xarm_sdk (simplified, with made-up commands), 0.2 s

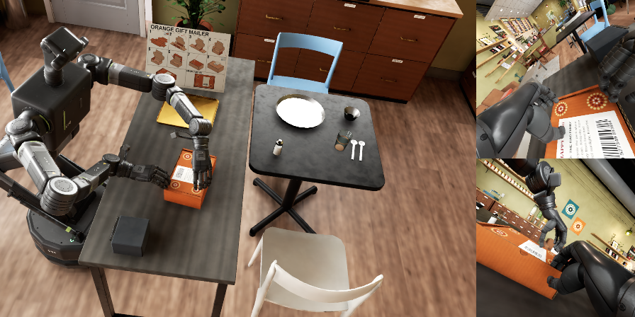R 546 -90 70, 68 16 -71, 72 5 69, 20, tips 15 30 124, 21 64 126, 4 65 125, -12 64 122, -28 67 109. L 672 -61 95, 10 -21 -97, -40 89 -23, 50, tips 10 -14 124, 21 -79 126, 4 -79 125, -12 -80 121, -28 -81 109. Base. Camera 970 -1032 1385, -10 66 -74, 95 29 13
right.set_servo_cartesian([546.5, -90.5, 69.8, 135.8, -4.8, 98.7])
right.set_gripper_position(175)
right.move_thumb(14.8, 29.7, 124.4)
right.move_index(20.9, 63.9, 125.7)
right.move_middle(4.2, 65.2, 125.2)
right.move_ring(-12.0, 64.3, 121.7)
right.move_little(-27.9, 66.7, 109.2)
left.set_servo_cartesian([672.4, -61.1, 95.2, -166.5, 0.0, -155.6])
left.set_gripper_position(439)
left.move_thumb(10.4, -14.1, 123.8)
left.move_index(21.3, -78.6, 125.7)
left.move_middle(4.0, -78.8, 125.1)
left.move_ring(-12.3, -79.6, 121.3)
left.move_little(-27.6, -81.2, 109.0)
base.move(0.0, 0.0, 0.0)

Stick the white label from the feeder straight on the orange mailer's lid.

right.set_servo_cartesian([546.1, -90.2, 57.7, 137.5, -5.1, 98.8])
right.set_gripper_position(43)
right.move_thumb(14.7, 29.7, 124.4)
right.move_index(20.6, 61.1, 124.8)
right.move_middle(4.6, 54.3, 122.3)
right.move_ring(-12.5, 63.0, 121.4)
right.move_little(-27.9, 66.8, 109.2)
left.set_servo_cartesian([665.8, -73.6, 90.7, -166.1, -0.1, -155.6])
left.set_gripper_position(397)
left.move_thumb(15.6, -19.1, 123.8)
left.move_index(21.2, -78.8, 125.7)
left.move_middle(4.0, -78.5, 124.9)
left.move_ring(-12.2, -79.7, 121.3)
left.move_little(-27.6, -80.5, 108.8)
base.move(0.0, -0.2, 0.0)
